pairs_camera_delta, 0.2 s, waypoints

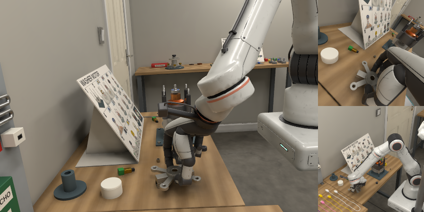R 39 180 638, -11 97 21, -27 -24 93, 24, tips 23 33 158, 24 95 157, 9 62 105, -14 57 93, -30 55 84. Base. Camera 1165, -6 -96 -27

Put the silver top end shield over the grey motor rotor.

position x=+0 y=+0 z=+0 grip=-17 thumb thumb_x=+1 thumb_y=+15 thumb_z=-4 index index_x=+2 index_y=-12 index_z=-6 middle middle_x=+0 middle_y=-1 middle_z=-5 ring ring_x=+0 ring_y=+0 ring_z=-4 little little_x=+1 little_y=+0 little_z=-4 | base forward=+0 left=+0 turn_left=+0.0
